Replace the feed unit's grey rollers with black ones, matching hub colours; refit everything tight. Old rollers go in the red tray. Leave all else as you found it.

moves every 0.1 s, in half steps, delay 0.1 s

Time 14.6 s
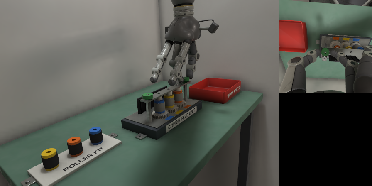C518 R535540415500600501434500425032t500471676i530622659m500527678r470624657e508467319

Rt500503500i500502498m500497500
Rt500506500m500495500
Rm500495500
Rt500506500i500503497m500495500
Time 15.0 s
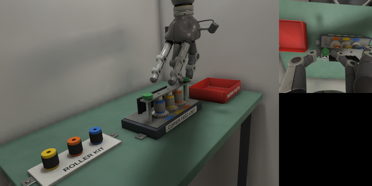C518 R535540415500600500434500425028t500473676i530622660m500524678r470624657e508467319

Rt500502499m500497499
Rt500506498i500501499m500491497r500496503
Rt500510496i500497502m500484494r500493506
Rt500512495i500494505m500482493r500492506
R500500500500496500500t500512495i500493505m500482493r500492506
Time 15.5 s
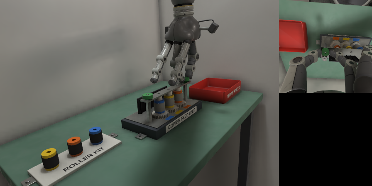C518 R535540415500600500434500425023t500476676i530619662m500522678r470621660e508467319

R500500500498460500500t500512496i500495504r500492506
R502500500498414500500i500495503r500492505
R502500500500390500500i500494504r500492505
R502498498500386500500r500492505
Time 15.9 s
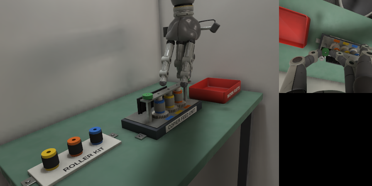C518 R535541415500600500463500407022t500477675i530611668m500522678r470611667e511462320

R502500498500384500500i500495503r500492505
R502500500500384500500m500483494r500492505
R502500498500386500500r500491504
R502500498500386500500i500497502r500493503e539460506
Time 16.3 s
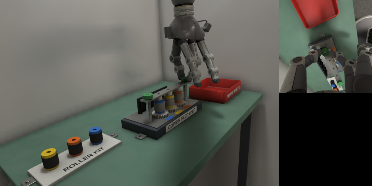C518 R535540415500600500550500413022t500476676i530605672m500521678r470602673e519449320

R502500500500386500500
R502500500500386500500
R502500500500386500500i500500499r500499501
R502500500500386500500
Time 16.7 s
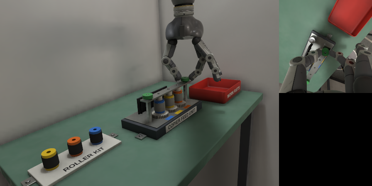C518 R535540415500600500599500484022t500476676i530602674m500521678r470595676e529440321

R502500500500388500500i500500499
R502500500500390500500i500496502
R502500500500392498500i500494503
R502500500500392498500
